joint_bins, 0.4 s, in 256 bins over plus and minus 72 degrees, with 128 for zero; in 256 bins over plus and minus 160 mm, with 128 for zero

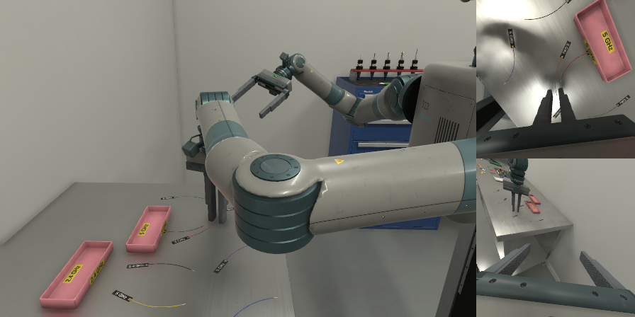R joints -8 68 38 117 -76 68 -38, 530 -459 180, 67 56 -49, 72 -65 25, 128. L joints 85 16 -81 94 -95 98 146, 598 3 14, 0 0 -100, 93 -37 0, 16. Torso joints 599. Camera 528 682 425, 3 -93 -36, -100 -3 0

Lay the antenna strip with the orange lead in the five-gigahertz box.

128 128 128 128 128 128 128 255 128 128 128 128 128 128 128 32 128
